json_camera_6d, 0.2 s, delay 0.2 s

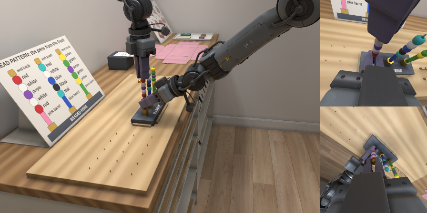R -57 -104 973, 4 90 42, -60 -32 73, 13. L -53 -13 1015, -77 37 51, 36 -41 84, 10. Base. Camera 502, -4 -91 -42
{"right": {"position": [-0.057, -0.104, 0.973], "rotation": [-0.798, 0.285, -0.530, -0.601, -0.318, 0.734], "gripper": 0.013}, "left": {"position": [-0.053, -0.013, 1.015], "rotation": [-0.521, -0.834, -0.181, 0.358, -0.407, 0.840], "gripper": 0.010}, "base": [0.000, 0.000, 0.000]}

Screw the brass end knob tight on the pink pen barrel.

{"right": {"position": [-0.057, -0.104, 0.973], "rotation": [-0.993, -0.008, 0.114, 0.107, -0.425, 0.899], "gripper": 0.008}, "left": {"position": [-0.053, -0.013, 1.015], "rotation": [-0.525, -0.832, -0.181, 0.358, -0.408, 0.840], "gripper": 0.000}, "base": [0.000, 0.000, 0.000]}
